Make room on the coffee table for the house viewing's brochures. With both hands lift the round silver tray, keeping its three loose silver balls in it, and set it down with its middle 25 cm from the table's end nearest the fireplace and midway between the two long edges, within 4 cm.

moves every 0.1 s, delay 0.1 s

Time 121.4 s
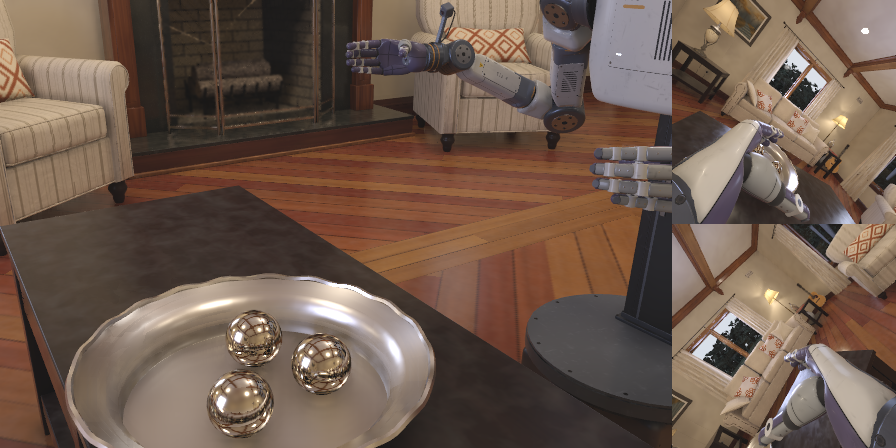C521 R522538598453495412412498547096t515488623i521606624m504606625r487607622l472604602e640576646 L585552440420511559560523577096t515512623i521394624m504394625r487393622l472396602e696591475

hold
B505500502
B518500508
B534500515
B543500519
B542499519
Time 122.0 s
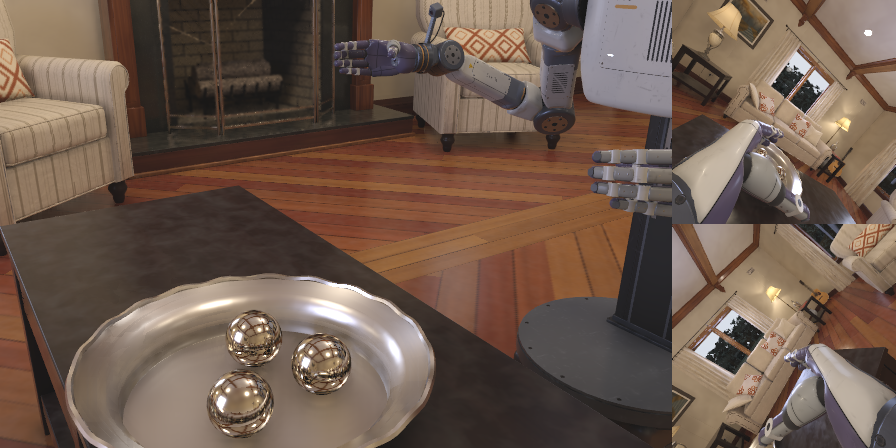C521 R514537589456495411410498545096t515488623i521606624m504606625r487607622l472604602e632576642 L581551433418511556557523579096t515512623i521394624m504394625r487393622l472396602e692591472

B531498514
B514499506
hold
hold
hold
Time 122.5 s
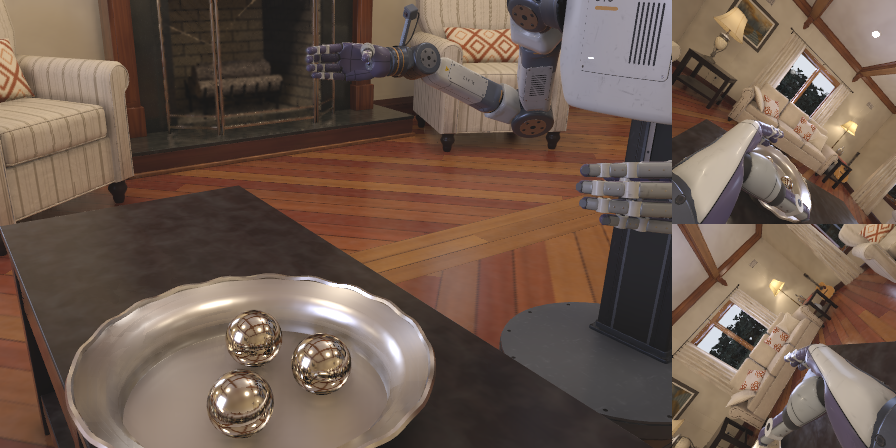C521 R503538578459495409409498542096t515488623i521606624m504606625r487607622l472604602e617576633 L575552425417511554555523580096t515512623i521394624m504394625r487393622l472396602e683591467

hold
hold
hold
R496499495500501498500t500505501i500495501m500494500r500494500l500496502 L495496497502498499500t500495501i500505501m500506500r500506500l500504502
R491499488500502495500t500512501i500488501m500488500r500488500l500491505 L489493493504496498500t500489501i500512501m500512500r500512500l500509505
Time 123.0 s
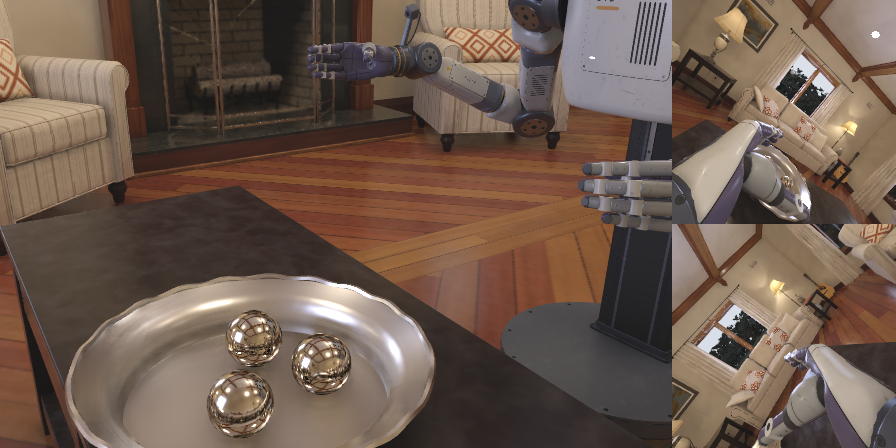C521 R503538578458495409409498542096t515488623i521605624m504606625r487606622l472604602e617576634 L575552425416511554555523581096t515512623i521395624m504394625r487393622l472396602e684591467

R485500480501504491500t500513501i500486501m500488500r500488500 L482489487506493497500t500488501i500514501m500512500r500512500
R480501475501506487500t500513500i500489500m500488500r500488500l501494503 L477485483507490496500t500487500i500511500m500512500r500512500l501506503
R478502473501508485500t500512500i500489500m500488500r500488500l501491503 L474483482509488496500t500488500i500511500m500512500r500512500l501509503
R479505473501508484500t500512500i500489500m500488500r500488500l501490502 L474484482509488495500t500488500i500511500m500512500r500512500l501510502
R481506473501508483500t500512500i500489500m500488500r500488500l500488501 L475485482509488495500t500488500i500511500m500512500r500512500l500511501
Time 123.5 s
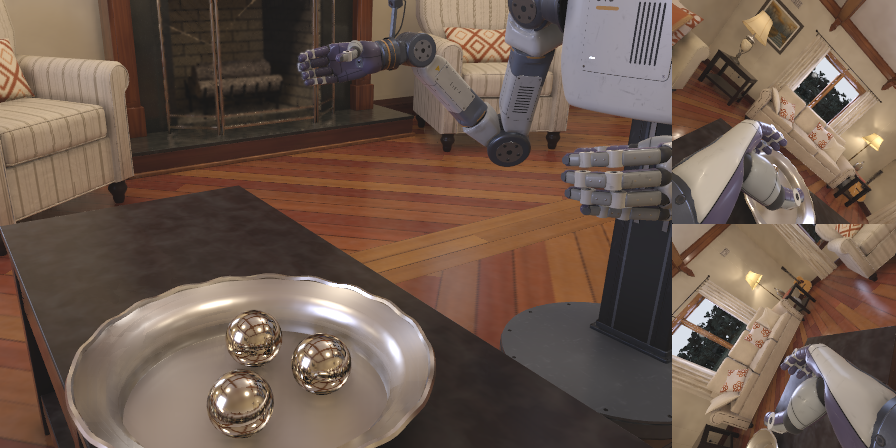C521 R494539567450505414415516550063t515508624i521585626m504586625r488586622l473590609e600589617 L564545417410510541542509590063t515493624i521415626m504414625r488414622l473410609e672592462

R484507475501508484500t500503500i500499500m500499500r500495500 L478487483509489495500t500497500i500501500m500501500r500505500l500507500e465496491
R488506481501507487500t501513498i500495499m500497499r500495500l500494500 L483491488507491497500t501487498i500505499m500503499r500505500l500507500e476495491
R493503486501505491500t500502500i500496500m500496500l500496500e472493503 L489495491505493498500t500497500i500504500m500504500
R495502490500503493500t500502500m500495500e472473550 L492497493504495498500t500498500m500505500
R495504490500502493500t500502500i500498500m500499500e466452577 L492495494503496498500t500497500i500503500m500501500e486496496
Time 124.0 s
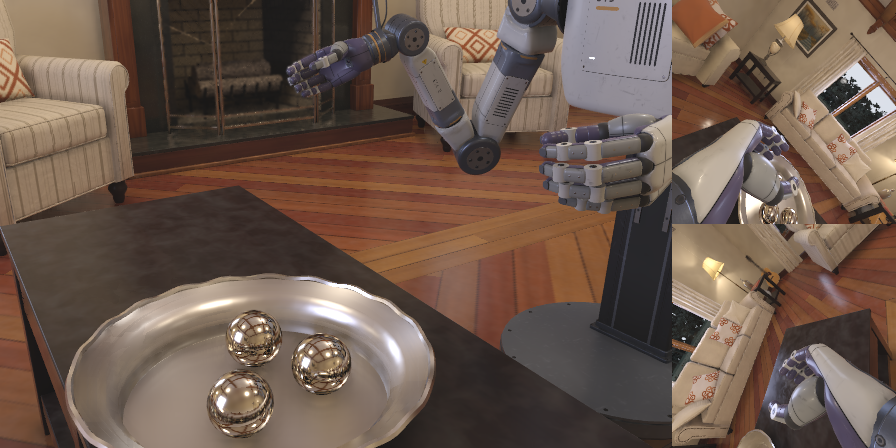C521 R487542556442518420428534560041t515520624i521576625m504577625r488576622l473578609e579590606 L555540409405511528527494596041t516480624i521424625m504423625r488424622l473422609e655590459

R495506488501503492500t501515497i500493498m500498499e461443568 L491495494504495498500t501484497i500508498m500503499e488495494
R494508481501505489500t500499500i500501500m500499500e456459527 L487495490506492497500t500501500i500499500m500501500e483493491
R492509475500507485500i500502501 L482495486508489495500t499506501e477489488
R491508469500508483500e451490466 L479495484510488494500i500496501e473487485
R492507466501507483500i500501500e451484464 L480494485511487495500i500499500e472485485
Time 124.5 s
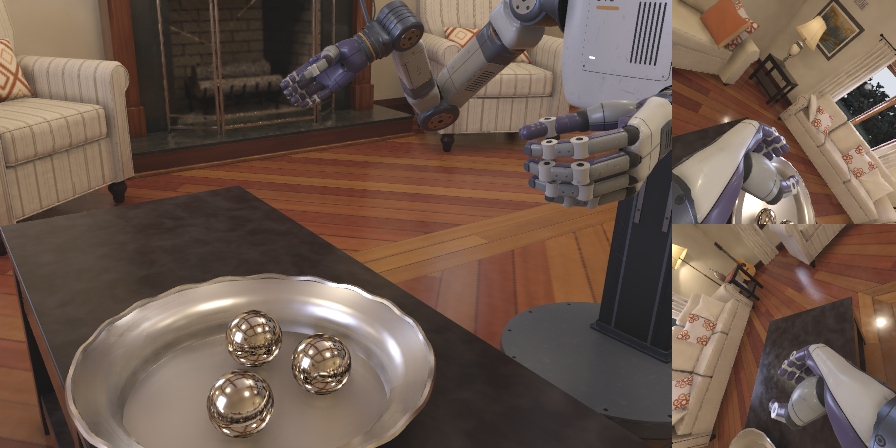C521 R483546547440530426442547566039t515521624i521575626m504575625r488576622l473578609e558571626 L548537403402515516513482598039t515479624i521425625m504425625r488424622l473422609e646587455

R493505464501506485500e454479465 L481495486511486495500e473484485
R493502462501506487500e459478463 L482497487511486494500e475482485
R492500460501505489500e464479462 L483499489511486494500e476481486
R490497457500503492500e468477461 L484500490512486494500e477480486
R487493455500501495500e471474465 L485501492511486494500e479479487
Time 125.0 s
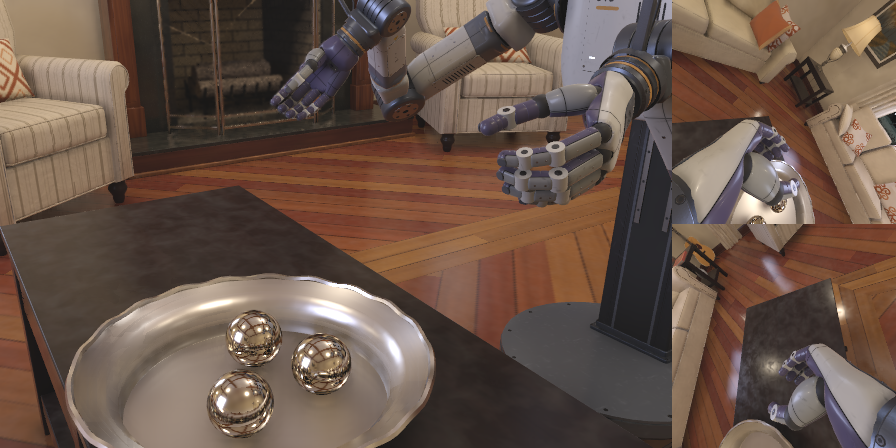C521 R479548527441546434463558573041t515519624i521575625m504575625r488576622l473578609e535561606 L538536396403523495486463592041t515481624i521425625m504425625r488424622l473422609e632578447

R485491454e474469467 L486501493511487494500e480478487
R483490453500500499500e476467468 L487503495511487494500e480478489
R483491453e479466467 L488505497511486494500e481478490
R482491452e482465466 L488505499511486495500e481477491
R483493453e486465467 L489505500511487495500e482477493
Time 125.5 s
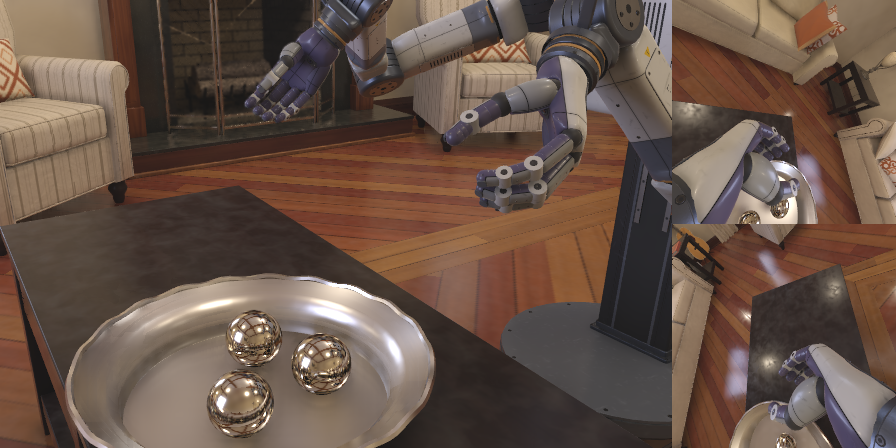C521 R471544503441548435466558574041t515519624i521575625m504575625r488576622l473578609e522545588 L531538392410536477460448576041t515481624i521425625m504425625r488424622l473422609e622567441

R484494457e490468468 L490506502510488495500e483479495
R487495464e494473472 L492506502509490495500e484483499
R491497474e497481481 L495504502506493496500
R495499484e499489489 L497502502504495498500
R498500492e499493494
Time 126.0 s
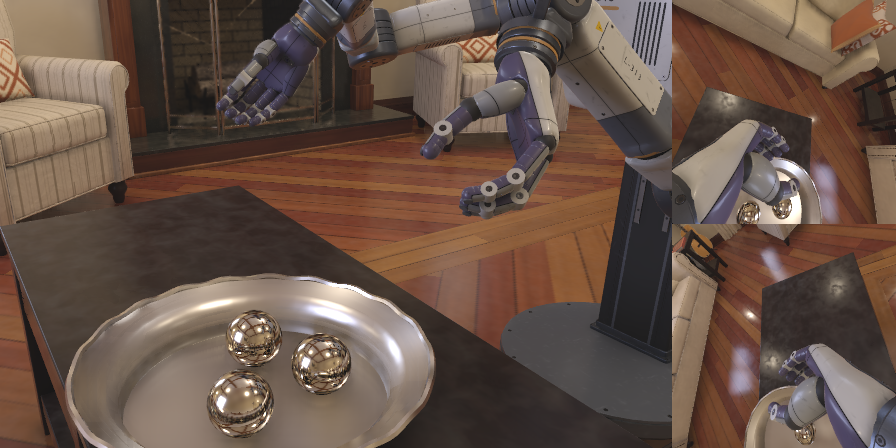C521 R464541484441548434465559573041t515519624i521575625m504575625r488576622l473578609e517530572 L527541393418547467443442558041t515481624i521425625m504425625r488424622l473422609e613557440

R499500497e500499499
hold
hold
hold
R500503500e500502500 L500503500e500503500
R500508500e500507500 L500508500e500508500
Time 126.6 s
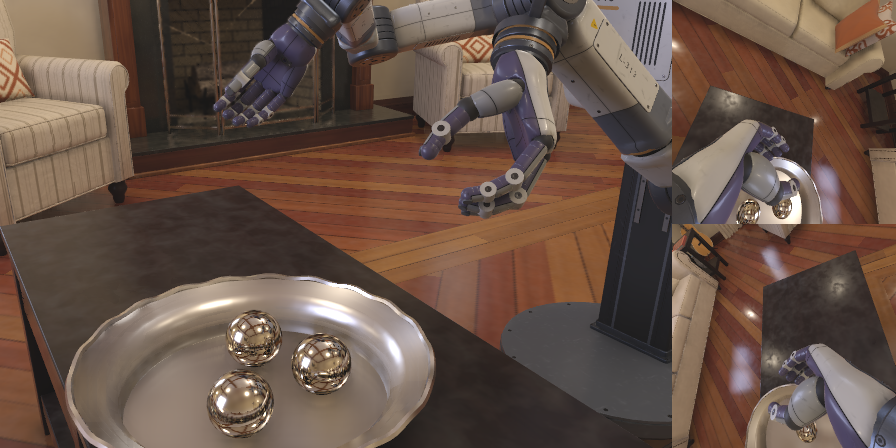C521 R463541483442548434465559573041t515519624i521575625m504575625r488576622l473578609e517528571 L527541393419547467442441557041t515481624i521425625m504425625r488424622l473422609e612556440

R500513500e500513500 L500514500e500513500
R500518500e500518500 L499518500e500518500
R500522500e500521500 L499522500e500521500
R500527500e500524500 L500527500e501525501
R500526500e500524500 L500527500e502525501
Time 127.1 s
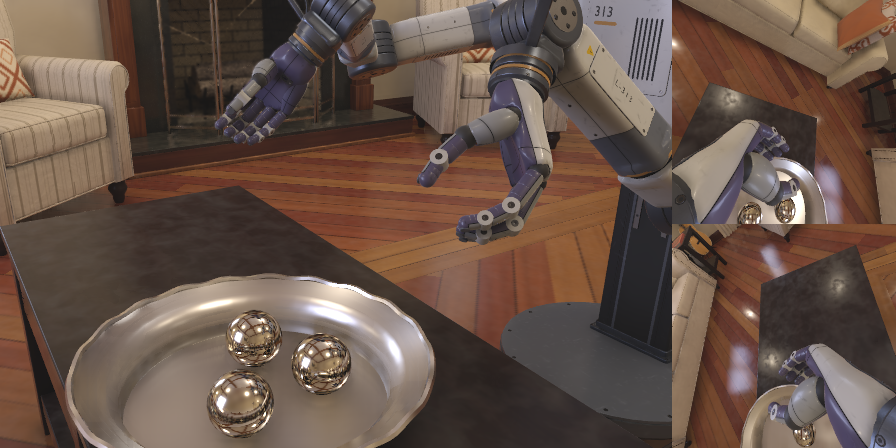C521 R463549483442548434465559573041t515519624i521575625m504575625r488576622l473578609e517536571 L527549393419547467442441557041t515481624i521425625m504425625r488424622l473422609e612564440

R500524500e500523500 L500523500e501523500
R500521500e500521500 L500520500e500521500
R500519500e500520500 L500519500e499520500
R500520500e500520500 L500520500e499520500
R500521500e500521500 L500521500e500521500
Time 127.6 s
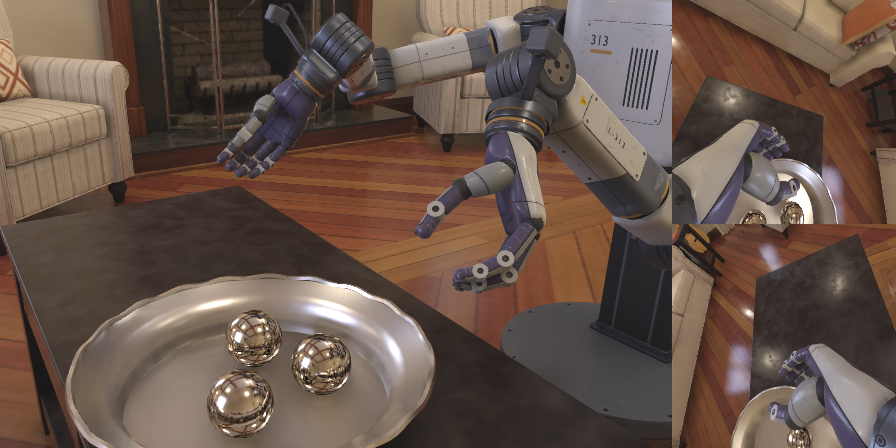C521 R463561483442548434465559573041t515519624i521575625m504575625r488576622l473578609e517548571 L527562393419547467442441557041t515481624i521425625m504425625r488424622l473422609e613576440

R500521500e500521500 L500521500e500521500
R500520500e500521500 L500520500e500520500
R500520500e500520500 L500520500e500520500
R500521500e500520500 L500521500e500520500
R500520500e500520500 L500520500e500520500
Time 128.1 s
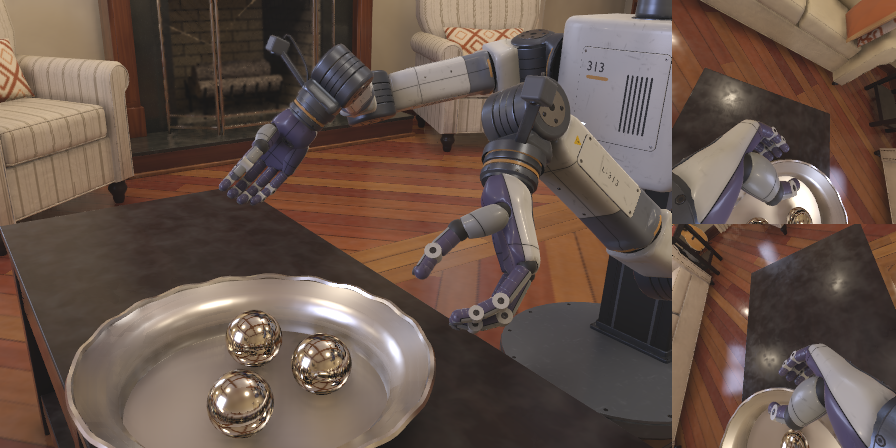C521 R463572483442548434465559573041t515519624i521575625m504575625r488576622l473578609e517559571 L527572393419547467443441557041t515481624i521425625m504425625r488424622l473422609e613587441

R500519500e500520500 L500519500e500520500
R500519500e500520499 L500519500e499520499
R500521500e500521500 L500521500e500521500
R500522500e500521500 L500521500e500521500
R500521500e500521500 L500521500e500520500
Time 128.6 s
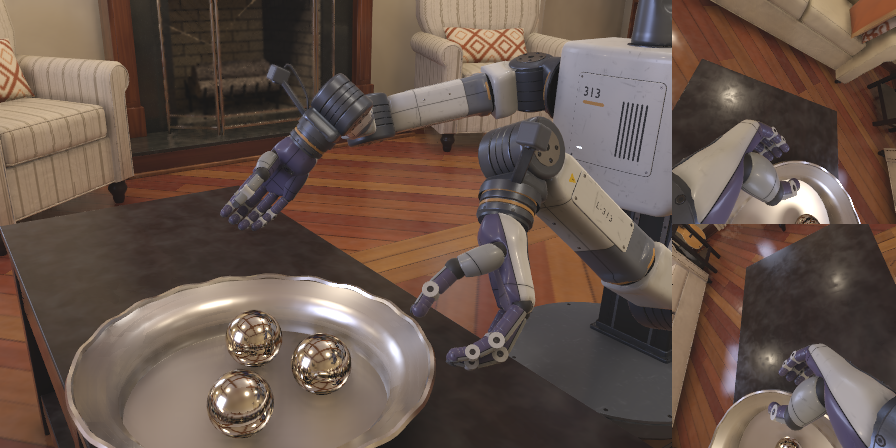C521 R463583483442548434465559573041t515519624i521575625m504575625r488576622l473578609e517569571 L527583393419547467442441557041t515481624i521425625m504425625r488424622l473422609e613598440

R500519500e500520500 L500519500e500519500
R500517500e500518499 L500517500e499518499
R500512500e499515499 L500512500e498515499
R500506500e499509499 L500506500e498509499
hold
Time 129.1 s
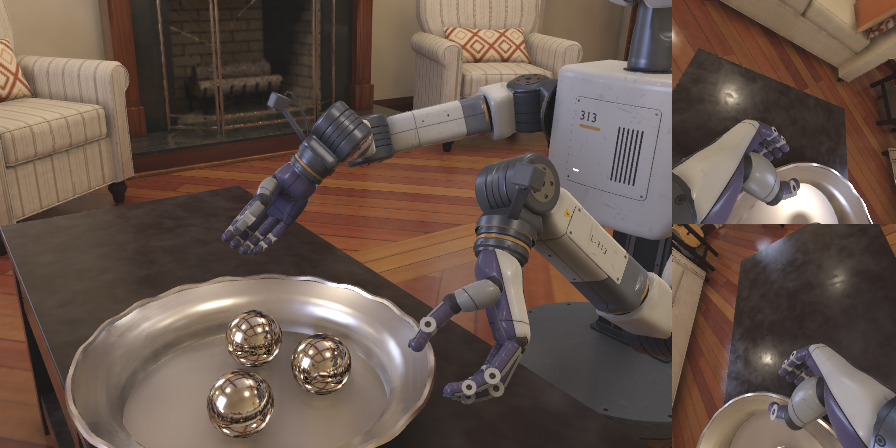C521 R463593483442548434465559573041t515519624i521575625m504575625r488576622l473578609e517579571 L527593393419547467442441557041t515481624i521425625m504425625r488424622l473422609e612608440

hold
hold
hold
R500502500 L500502500
R500508497 L499508499
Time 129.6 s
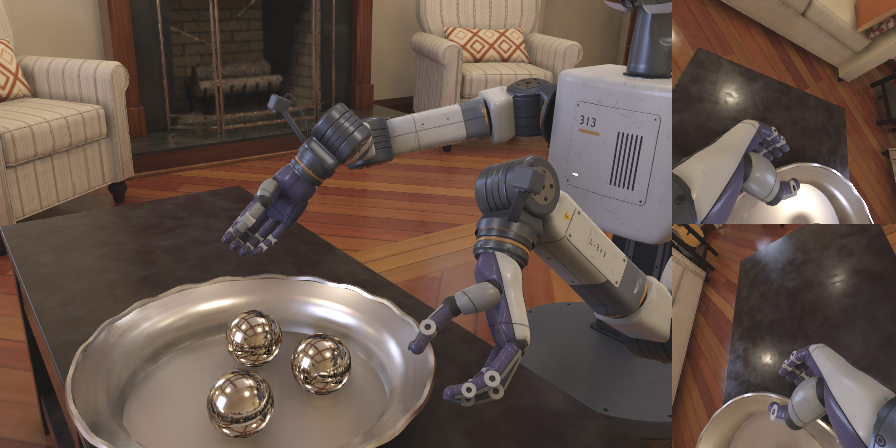C521 R463593483442548434465559573041t515519624i521575625m504575625r488576622l473578609e517580571 L527593393419547467443441557041t515481624i521425625m504425625r488424622l473422609e612608440

R499515494 L496516498
R497524487 L490524496
R495528481 L485528496
R492528476e504501478 L478527496
R490523473t500504500i500495500m500495500r500495500l500494500e504494474 L473523496t500495500i500505500m500505500r500505500l500505500
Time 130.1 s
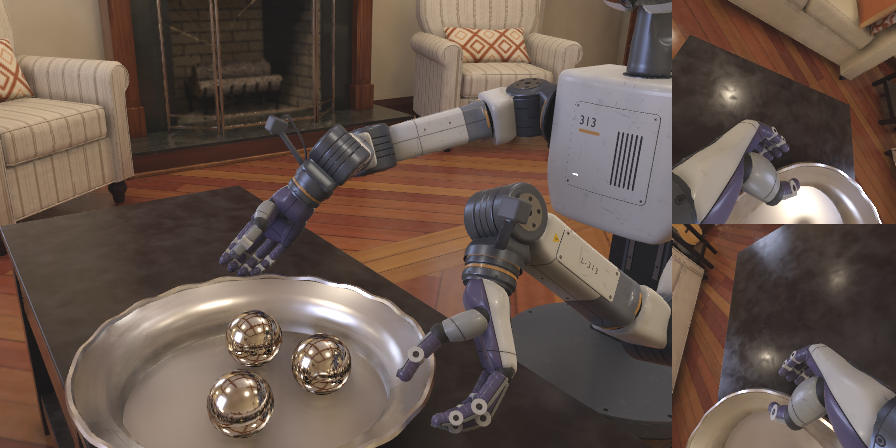C521 R462602478442548434465559573041t515519624i521575625m504575625r488576622l473578609e518583567 L523602391419548467442441557041t515481624i521425625m504425625r488424622l473422609e612611442

R489515474 L473516497
R491512477t500504500i500495500m500495500r500495500l500495500 L476512498t500495500i500505500m500505500r500505500l500505500
R493508484t500503500i500495500m500495500r500495500l500495500e504493482 L483507499t500495500i500505500m500505500r500505500l500505500
R496504490t500503500i500495500m500495500r500495500l500495500e502492490 L489503500t500496500i500505500m500505500r500505500l500505500
R498500495t500503500i500495500m500495500r500495500l500495500e501495495 L495502500t500496500i500505500m500505500r500505500l500505500
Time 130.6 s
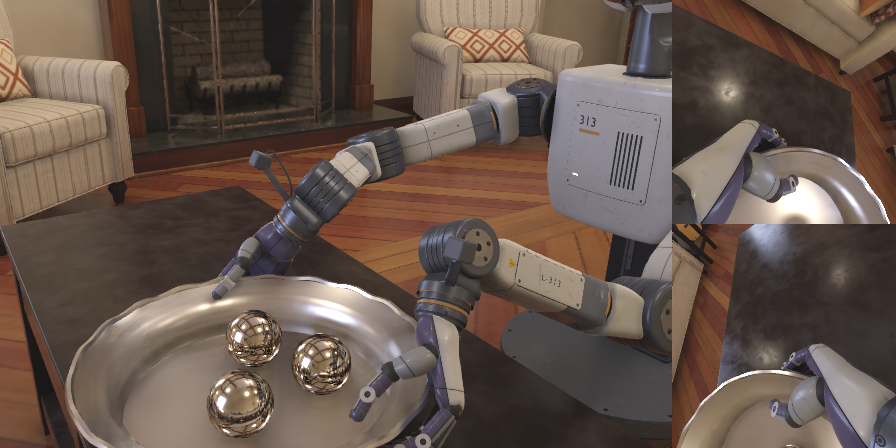C521 R457611465442548434465559573031t515523624i521569625m504569625r488570622l473571609e521581554 L511610390419548467442441557029t515475624i521431625m504431625r488430622l473429609e606606445

Rt500503500i500495500m500495500r500495500l500495500 Lt500495500i500505500m500505500r500505500l500505500
Rt499504500i500495500m500495500r500495500l500495500 Lt500495500i500505500m500505500r500505500l500505500
R500501499500501500500i500495500m500495500r500495500l500495500 Lt500495500i500505500m500505500r500505500l500505500
Rt500504500i500495500m500495500r500494500l500495500 Lt500495500i500505500m500505500r500505500l500505500
Rt500504500i500494500m500495500r500494500l500495500 Lt500495500i500505500m500505500r500505500l500505500
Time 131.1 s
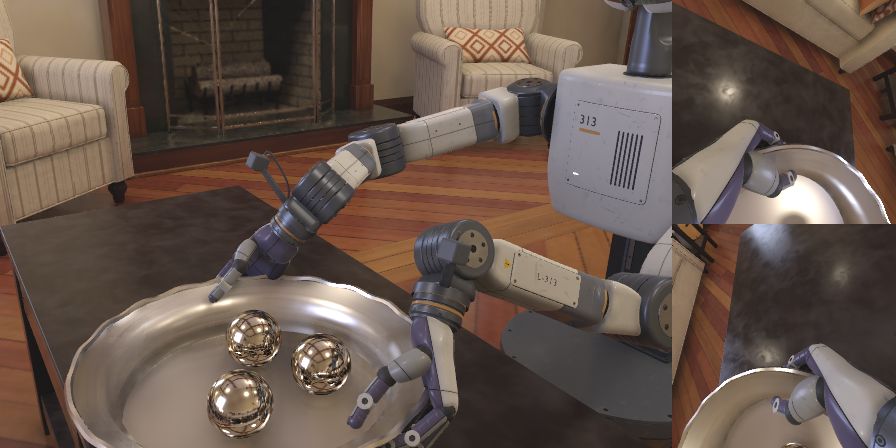C521 R456610465442548434465559573018t515528624i521561626m504561625r488561622l472562609e521579553 L510611390418548467443441557014t515468625i521439625m504439625r488438622l472437609e605605445

Rt500504500i500494500m500495500r500494500l501495500 Lt500495500i500505500m500505500r500505500l500505500
Rt500504500i500499500m500495500r500494500l501495500 Lt500495500i500505500m500505500r500505500l500505500
Rt500504500m500495500r500495500l501495500 Lt500500499i500506500m500505500r500505500l500505500
Rt500505500i500500499m500496500l500497500 Lt500493497i500504498m500501499r500506500l500505500
Rt500505500m500499500 Lt502481493i499510495m500502498
